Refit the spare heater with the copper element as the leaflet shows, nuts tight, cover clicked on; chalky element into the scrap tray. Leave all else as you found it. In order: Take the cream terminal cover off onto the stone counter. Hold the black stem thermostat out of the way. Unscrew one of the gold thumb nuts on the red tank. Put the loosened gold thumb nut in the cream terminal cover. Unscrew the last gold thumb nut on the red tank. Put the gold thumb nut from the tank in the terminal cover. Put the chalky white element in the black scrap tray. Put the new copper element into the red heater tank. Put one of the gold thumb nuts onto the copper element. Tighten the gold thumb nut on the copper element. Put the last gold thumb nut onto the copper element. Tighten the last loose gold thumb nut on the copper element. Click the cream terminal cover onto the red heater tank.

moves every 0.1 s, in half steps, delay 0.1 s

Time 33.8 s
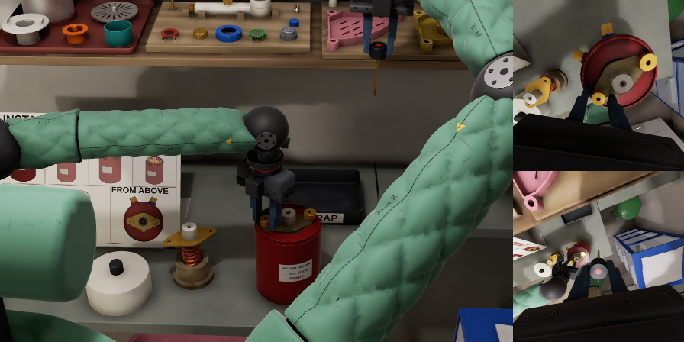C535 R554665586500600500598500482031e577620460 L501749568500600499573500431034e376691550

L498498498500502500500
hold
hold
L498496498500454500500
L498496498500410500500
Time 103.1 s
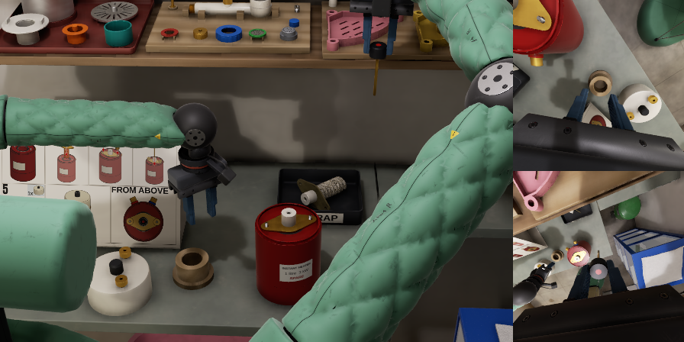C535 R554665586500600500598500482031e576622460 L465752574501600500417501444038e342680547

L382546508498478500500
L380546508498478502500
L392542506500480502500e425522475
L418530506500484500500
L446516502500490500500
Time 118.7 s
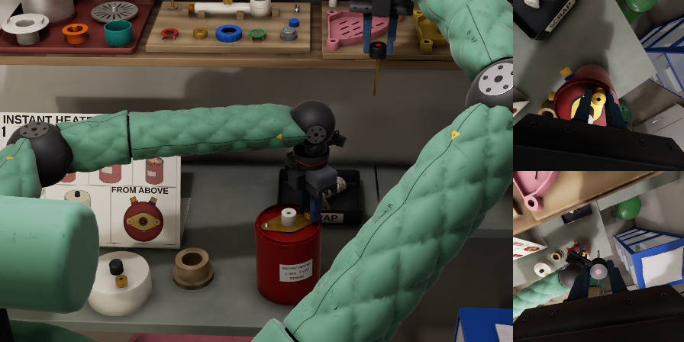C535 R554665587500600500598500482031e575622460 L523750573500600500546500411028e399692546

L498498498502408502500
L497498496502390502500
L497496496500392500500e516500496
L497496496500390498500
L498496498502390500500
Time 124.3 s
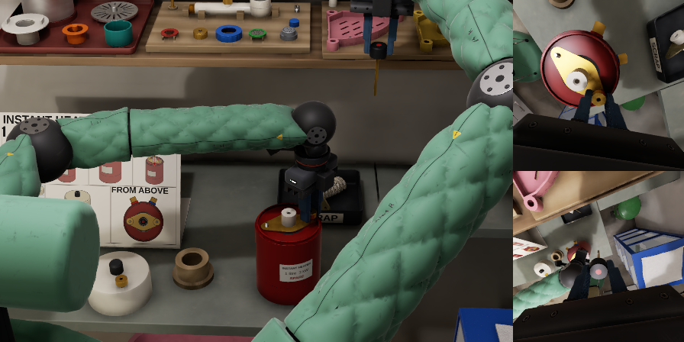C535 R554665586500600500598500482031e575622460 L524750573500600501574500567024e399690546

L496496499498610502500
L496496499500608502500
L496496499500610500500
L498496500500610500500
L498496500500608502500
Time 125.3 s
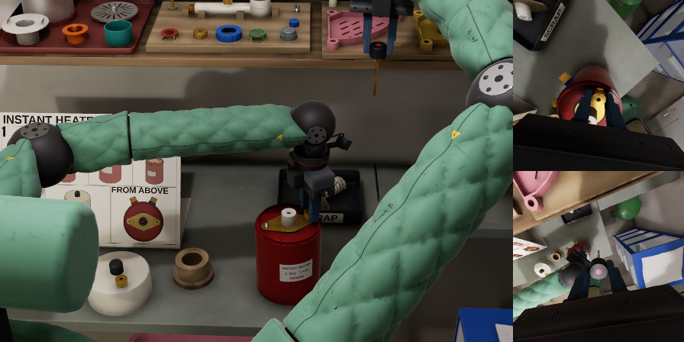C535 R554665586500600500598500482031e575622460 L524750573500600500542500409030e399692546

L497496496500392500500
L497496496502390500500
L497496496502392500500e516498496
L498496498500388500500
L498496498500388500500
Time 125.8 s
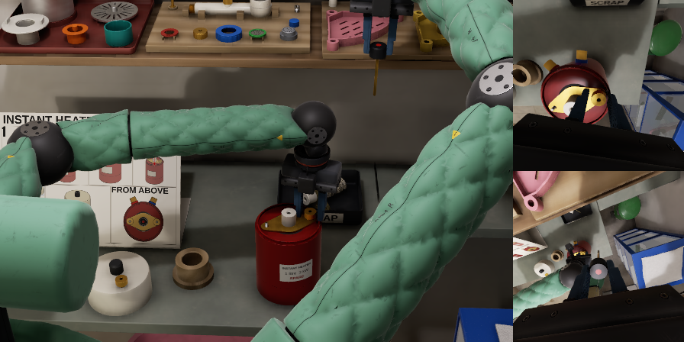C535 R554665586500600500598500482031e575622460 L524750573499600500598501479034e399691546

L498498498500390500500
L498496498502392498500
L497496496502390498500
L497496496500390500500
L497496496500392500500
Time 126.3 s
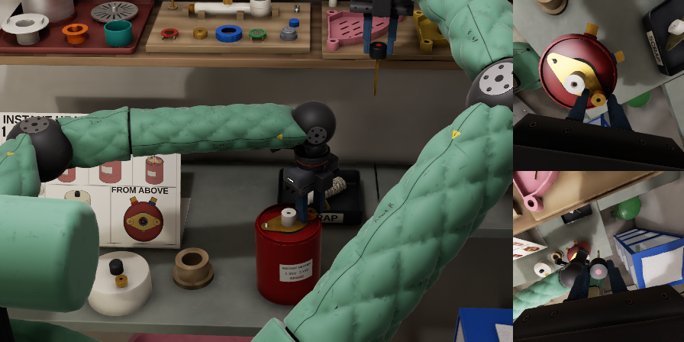C535 R554665587500600500598500482031e575622460 L524750573500600500567500574034e399689546

L498496498502392500500
L498496498502392500500
L498496498500390500500
L498496498500392498500
L498496498502392500500
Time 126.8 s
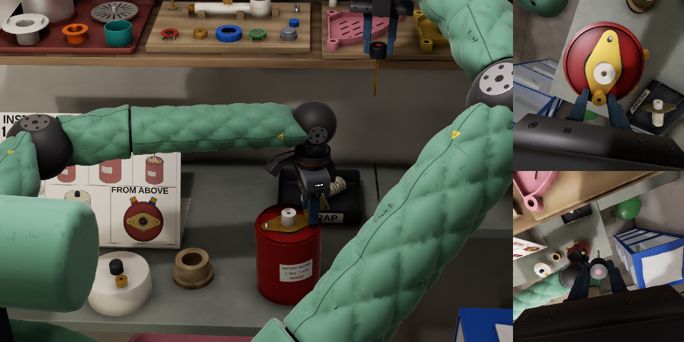C535 R554665586500600500598500482031e575622460 L524750573499600500463500593034e399688546

L498496498502392500500
L500496498500390500500
L498496498500390498500
L498496498500390500500
L496496499500390500500
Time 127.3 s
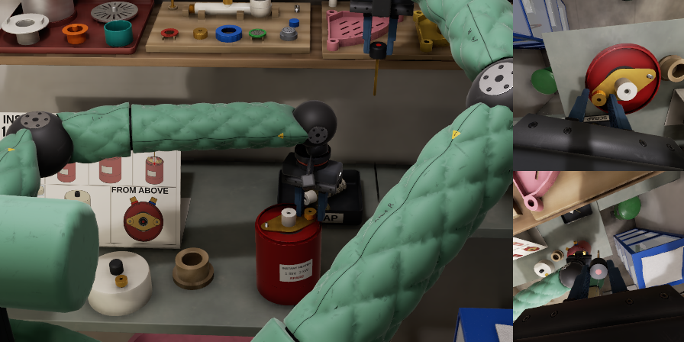C535 R554665586500600500598500482031e575622460 L524750573500600500404500528034e400686546

L498498498502390500500
L498498498502392500500e519498495
L498496498500388500500
L498494498500392500500
L498496498500392500500e521478491
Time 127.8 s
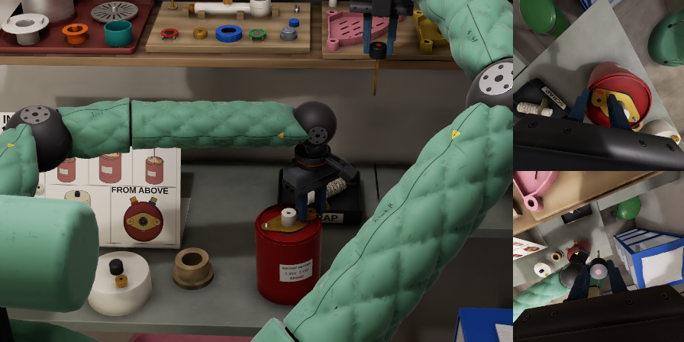C535 R554665586500600500598500482031e575622460 L524750573500600500427500432034e400683545

L498496498500398500466e530436481
L496494499502436500500e530446483
L496494499502474500500
hold
hold
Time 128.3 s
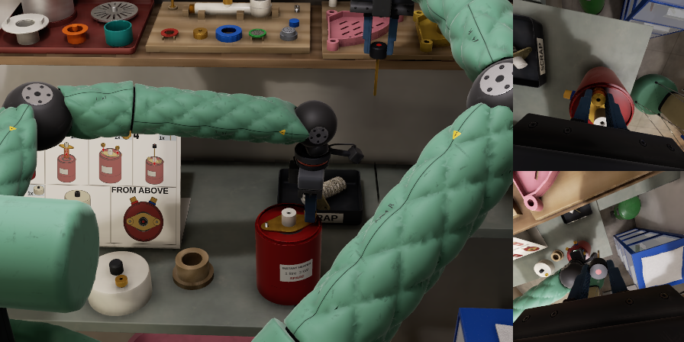C535 R554665586500600500598500482031e575622460 L524750573499600501487501401024e402670543

hold
hold
hold
L498498498498546500500
L498498498498592500500e511550506
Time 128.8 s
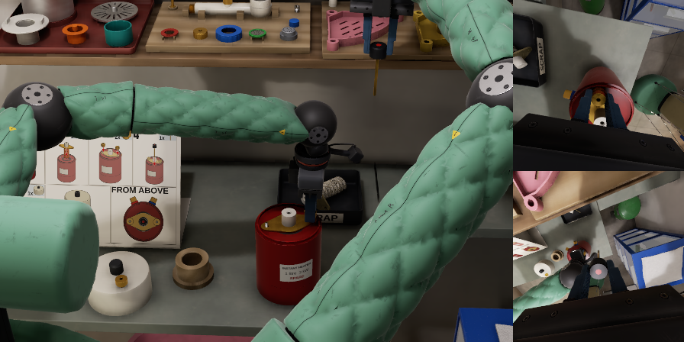C535 R554665586500600500598500482031e575622460 L524750573499600501483501401024e402670543

L498498498500608500500e503566510
L498498498500610498500
L498498498498612500500
L498498498498608500500
L498498498500612500500
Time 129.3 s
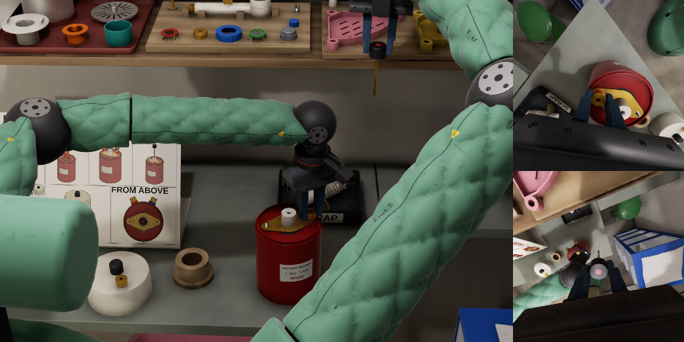C535 R554665587500600500598500482031e575622460 L524750573499600500408500461024e400679545

L498498498500610500500
L498498498500608500500
L498498498500610500500
L498498498498610500500
L498498498498610500500
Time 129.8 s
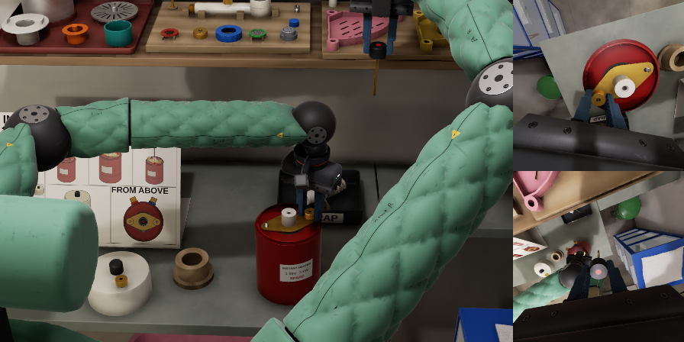C535 R554665587500600500598500482031e575622460 L524750573500600501418500558024e400683545

L497498496500612500500
L497498496500610500500
L497498496500608500500
L497498496500608500500
L497498496500610500500
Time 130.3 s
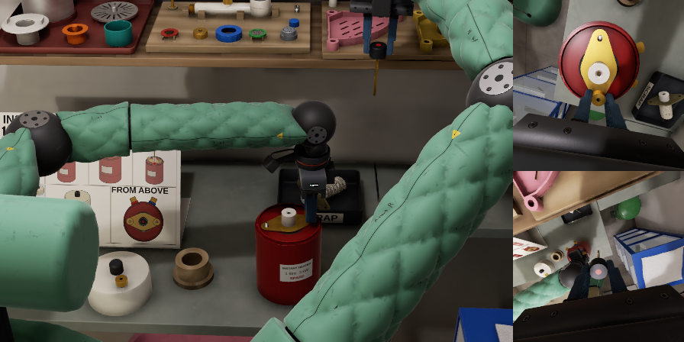C535 R554665587500600500598500482031e575622460 L524750573500600500507500600024e399686546

L497498496500610500500
L497498496500612500500
L497498496500608500500
L497498496500608500500
L497498496500610502500
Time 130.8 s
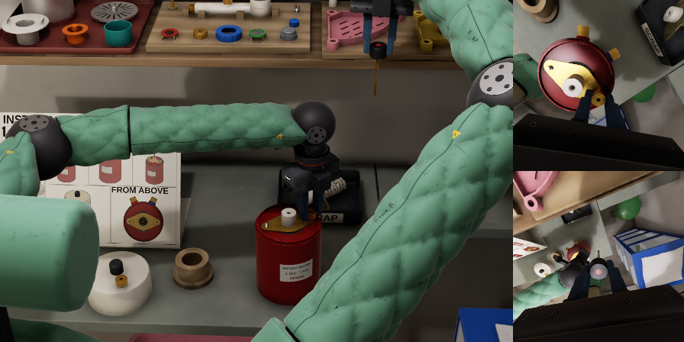C535 R554665587500600500598500482031e575622460 L524750573500600501589500546024e399688546

L497498496500608502500
L497498496498608502500
L497498496498610502500
L495498497498610502500
L495498497500610502500
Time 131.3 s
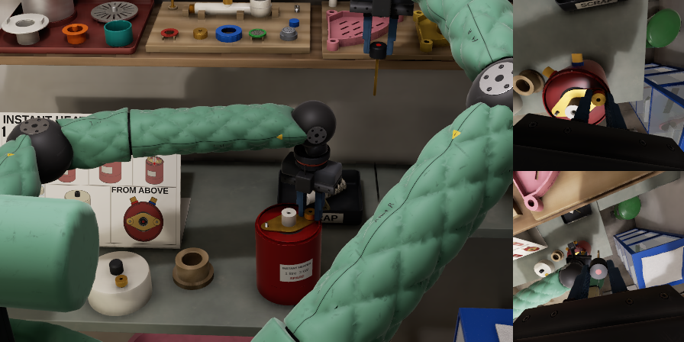C535 R554665587500600500598500482031e575622460 L524750573500600500586500449024e399690546

L496498499500610502500
L496498499500568502510
L496498499500482500500
L496498499500416500500
L498496498500392500500
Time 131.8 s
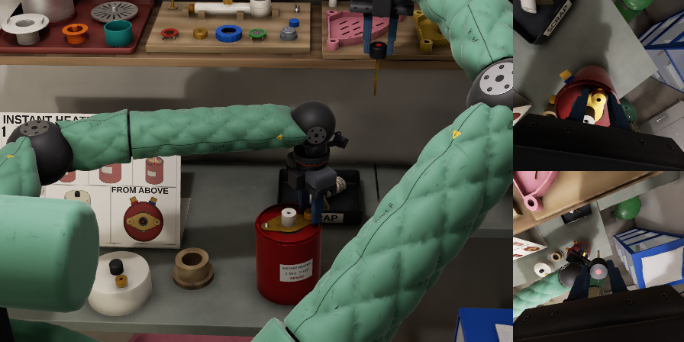C535 R554665586500600500598500482031e575622460 L524750573500600500558500419034e399691546

L499496496500392500500
L497496496500390500500e516500496
L497496496500390500500
L498496498500390500500
L497498496500392500500
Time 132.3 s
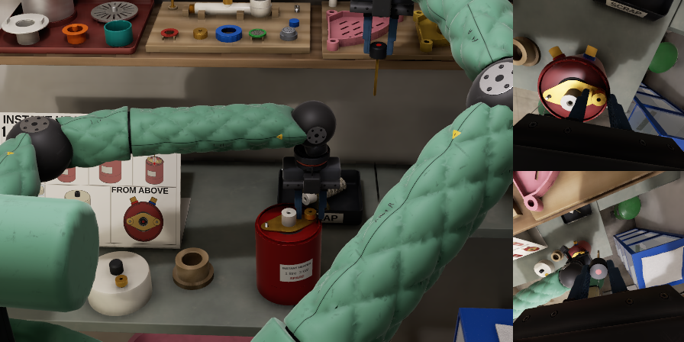C535 R554665586500600500598500482031e575622460 L524750573500600500600500507034e399689546

L498496498502390500500
L498496498502390500500
L498496498500390500500
L497496496500388498500
L497496496502388500500
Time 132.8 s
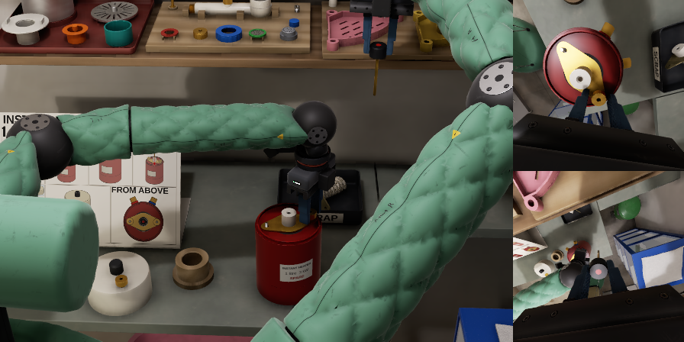C535 R554665586500600500598500482031e575622460 L524750573499600500546500589034e400688546

L498496498502392500500
L500496498500392498500e518498495
L498496498500390498500
L496496499500392500500
L498498498500392500500
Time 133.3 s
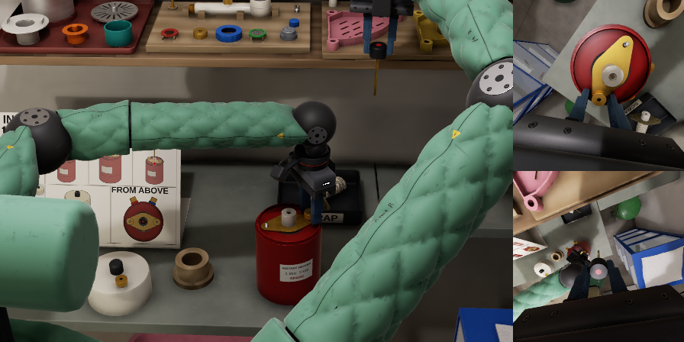C535 R554665586500600500598500482031e575622460 L524750573500600500449500586034e400685546

L498496498500390500500
L498496498502390500500
L498496498502392500500
L498496498500392500500
L498496498500392500500
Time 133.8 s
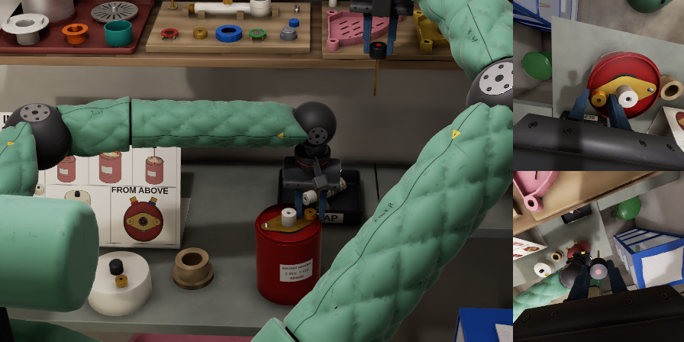C535 R554665586500600500598500482031e575622460 L524750573500600500400500502034e400682545

L498496498500390500500
L498496498500390500500e523488492
L496496499500398500466
L496494499502434500500
hold
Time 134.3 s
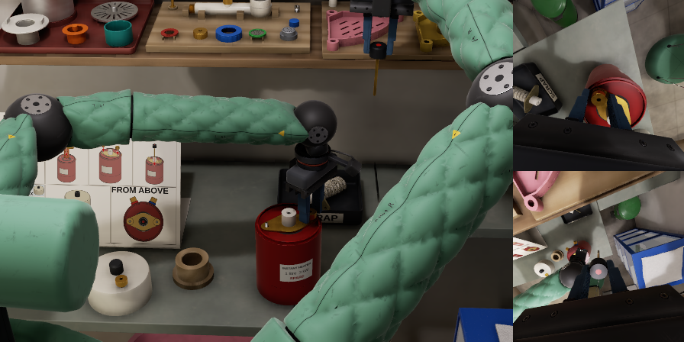C535 R554665586500600500598500482031e575622460 L524750573499600500442500419025e401677544

L498498498500496500500
hold
hold
hold
L498498498500546500500e516516498
L498498498500594500500
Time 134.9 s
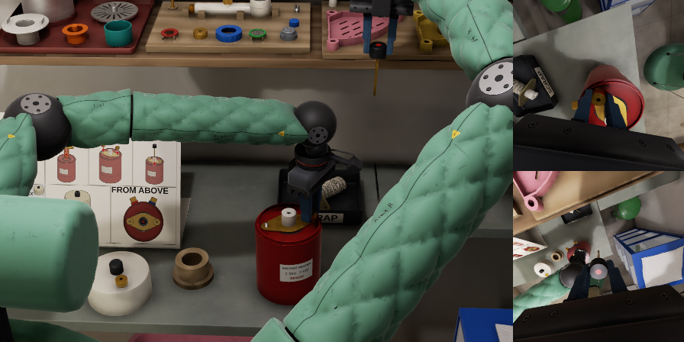C535 R554665586500600500598500482031e575622460 L524750573499600500445500416024e401676544

L498498498500610500500
L498498498498608500500
L498498498498610500500
L498498498500612500500
L498498498500610500500
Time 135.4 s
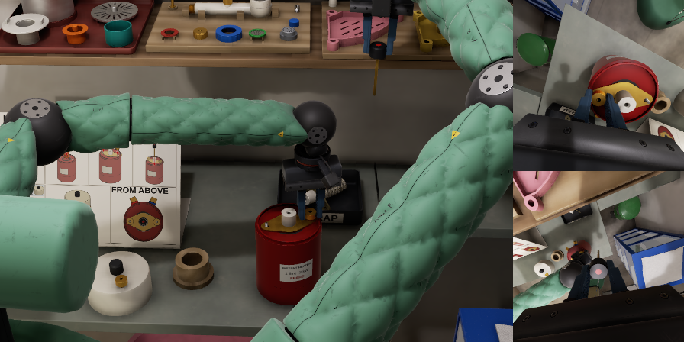C535 R554665587500600500598500482031e575622460 L524750573500600500400500497024e400680545

L497498496500610500500
L497498496500612500500
L497498496500612500500
L497498496500614500500
L497498496500612500500
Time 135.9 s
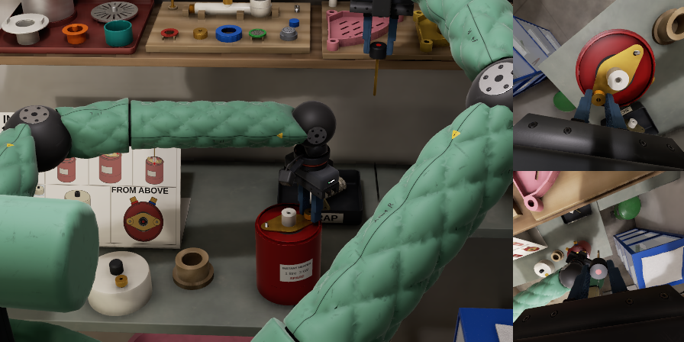C535 R554665587500600500598500482031e575622460 L524750573500600500446500584024e400684545

L497498496500610500500
L497498496500610502500
L497498496500612502500
L497498496500612500500
L497498496498610500500
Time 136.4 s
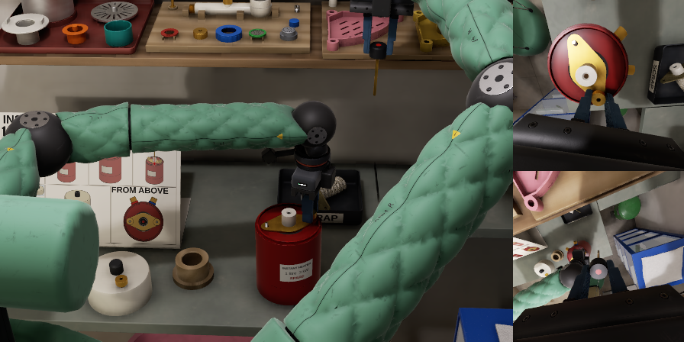C535 R554665587500600500598500482031e575622460 L524750573500600501546500589024e399686546

L497498496498608500500
L497498496500596500500
L496498499500582500500
L496498499500576500500
L495498497500574502500
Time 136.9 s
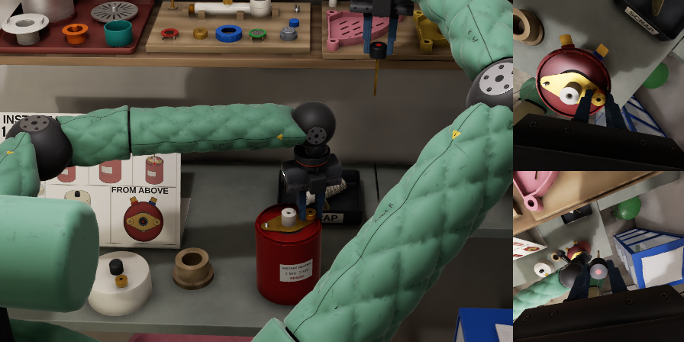C535 R554665586500600500598500482031e575622460 L524750573500600500598500519024e399689546

L497496496500478500500
hold
hold
hold
hold
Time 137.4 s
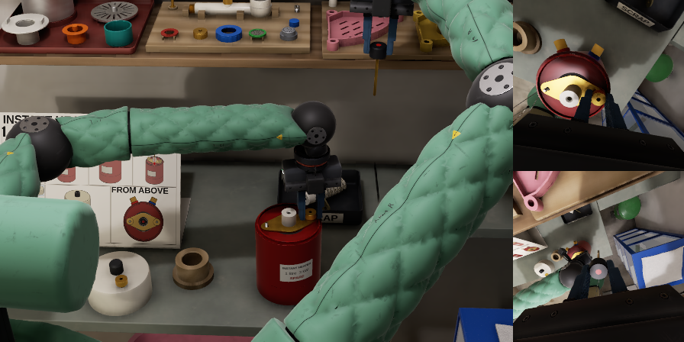C535 R554665586500600500598500482031e575622460 L524750573500600500599500513023e399689546

L496496499500498500511
hold
hold
hold
hold
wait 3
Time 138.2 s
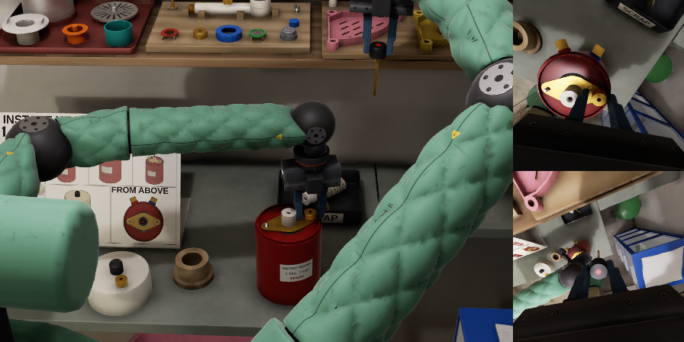C535 R554665586500600500598500482031e575622460 L523750573500600500599500514034e399689546

L498474498500488500500
L495452497500474500500
L483446494500464500500
L462454491500456500504
L427474485500446500500
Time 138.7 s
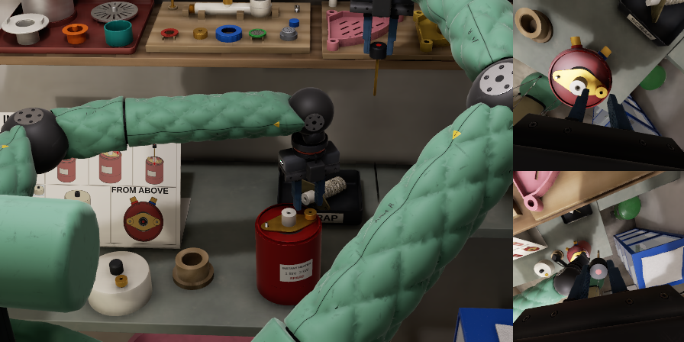C535 R554665586500600500598500482031e575622460 L521742573500600500594500534034e398685546

L396492479500438500500
L379502478500434498500
L375506474500430498500
L375514474498430500500e391506504
L379522474498430502500e397508499
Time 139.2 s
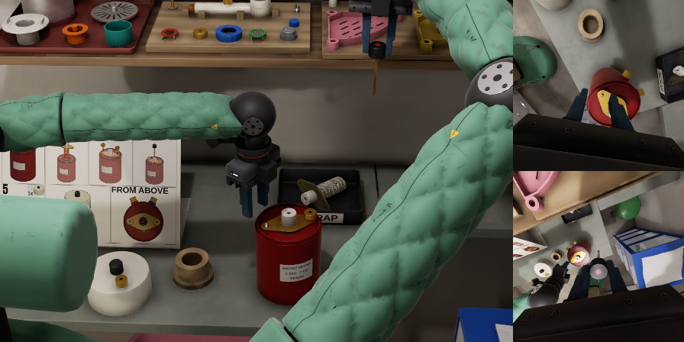C535 R554665587500600500598500482031e575622460 L493741567501600501557499582038e370682549

L381534473498428500500e398516495
L383544475498428500500
L383548477498430500500
L381550475500430500500
L379550476500428500500
